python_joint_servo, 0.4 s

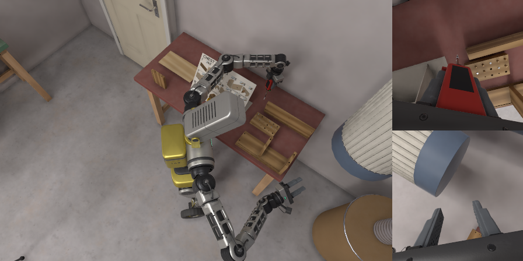R joints 76 76 -104 119 -64 -38 7, 526 -248 319, 92 37 13, 35 -61 -72, 50. L joints 94 49 -87 63 89 -97 29, 541 385 272, 0 1 -100, 26 -97 -1, 42. Torso joints 476. Base. Camera 4 -500 1580, 3 43 -90, 99 -11 -2
right.servo_j([1.334, 1.324, -1.807, 2.075, -1.123, -0.656, 0.122])
right.gripper.move(0.050)
left.servo_j([1.648, 0.858, -1.519, 1.105, 1.560, -1.695, 0.512])
left.gripper.move(0.042)
torso.move(0.476)
base.move(0.000, 0.000, 0.000)

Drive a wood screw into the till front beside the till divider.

right.servo_j([1.260, 1.131, -1.927, 1.885, -1.599, -0.580, 0.053])
left.servo_j([1.649, 0.858, -1.519, 1.108, 1.560, -1.695, 0.514])
left.gripper.move(0.032)
